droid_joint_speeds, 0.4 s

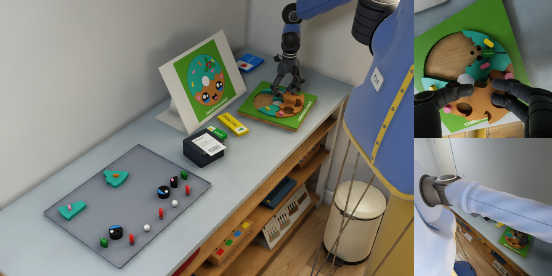R joints 91 130 -122 116 -63 -11 -126, 101 -754 59, 0 5 -100, -94 -34 -1, 32, tips 0 -28 159, 15 26 160, -15 26 160. Torso joints 861. Camera 851 949 1276, -18 -76 -63, -98 22 1

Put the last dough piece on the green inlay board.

[0.00, -0.01, -0.02, -0.01, 0.02, -0.01, 0.00, 0.89, 0.000, 0.000, 0.000, 0.000, 0.000, 0.000, 0.000, 0.000, 0.000, 0.000]
